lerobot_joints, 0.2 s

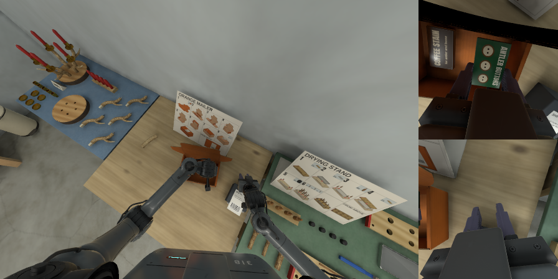R joints -24 31 -39 120 34 -55 17, 314 -186 119, 54 -1 -84, -1 -100 0, 30. L joints 6 7 -39 93 -56 -83 87, 344 13 90, 13 -2 -99, -14 -99 0, 54. Torso joints 593. Base. Camera 216 3 920, 36 2 -93, 6 -100 0
{"right_j1.pos": -24.5, "right_j2.pos": 30.8, "right_j3.pos": -39.4, "right_j4.pos": 119.9, "right_j5.pos": 34.2, "right_j6.pos": -54.6, "right_j7.pos": 16.9, "right_grip.pos": 32, "left_j1.pos": 6.0, "left_j2.pos": 7.5, "left_j3.pos": -39.3, "left_j4.pos": 93.0, "left_j5.pos": -55.8, "left_j6.pos": -83.5, "left_j7.pos": 87.3, "left_grip.pos": 57, "t1.pos": 592.8, "forward.pos": 0.0, "left.pos": 0.0, "turn_left.pos": 0.0}

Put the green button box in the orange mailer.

{"right_j1.pos": -24.4, "right_j2.pos": 30.8, "right_j3.pos": -39.5, "right_j4.pos": 119.9, "right_j5.pos": 34.2, "right_j6.pos": -54.7, "right_j7.pos": 16.9, "right_grip.pos": 32, "left_j1.pos": 8.0, "left_j2.pos": 9.3, "left_j3.pos": -43.1, "left_j4.pos": 91.0, "left_j5.pos": -52.8, "left_j6.pos": -80.3, "left_j7.pos": 88.0, "left_grip.pos": 55, "t1.pos": 592.8, "forward.pos": -0.1, "left.pos": 0.0, "turn_left.pos": 0.0}
